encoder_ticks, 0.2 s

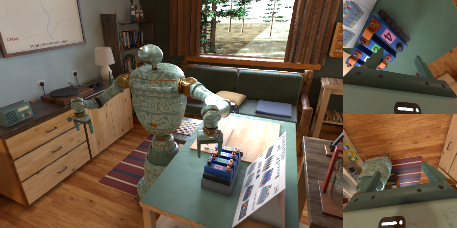R joints 13 52 6 116 164 165 124, 376 -430 50, -9 -1 -100, 0 -100 1, 110. L joints 84 57 -57 69 124 -134 -98, 558 485 176, 0 1 -100, 42 -91 -1, 84. Torso joints 307. Base. Camera 1465 661 802, -85 -34 -41, -36 93 -2
2192,2640,2115,3364,3916,3922,3455,110,3009,2698,1398,2832,3460,519,936,84,307,0,0,2048

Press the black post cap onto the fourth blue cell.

2191,2640,2116,3364,3916,3922,3455,110,3063,2739,1352,2934,3570,459,1058,110,307,0,0,2048
